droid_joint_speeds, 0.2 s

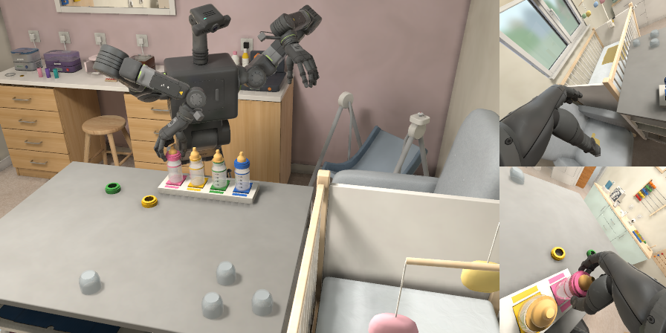R joints 137 25 -123 117 106 -99 163, 411 -185 133, 0 1 -100, 6 -100 -1, 50, tips 15 13 124, 24 78 125, 6 79 124, -10 43 56, -22 42 51. L joints 19 129 27 126 103 -67 63, 401 289 346, 17 4 -98, -96 -20 -17, 96, tips 15 12 123, 21 -106 124, 4 -106 125, -13 -107 122, -28 -104 102. Torso joints 185. Base. Camera 1853 -319 848, -85 24 -47, 29 96 -2

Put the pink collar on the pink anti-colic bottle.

[0.13, 0.41, 0.09, 0.72, -0.99, 0.36, -1.30, 0.43, 0.000, -0.026, 0.001, -0.002, 0.016, 0.000, 0.000, 0.024, 0.001, 0.000, -0.003, 0.006, 0.000, 0.000, 0.000, -0.01, 0.00, -0.01, 0.00, -0.01, 0.01, 0.00, 0.00, 0.000, 0.000, 0.000, 0.000, 0.000, 0.000, 0.000, 0.000, 0.000, 0.000, 0.000, 0.000, 0.000, 0.000, 0.000, 0.002, 0.000, 0.000, 0.00]
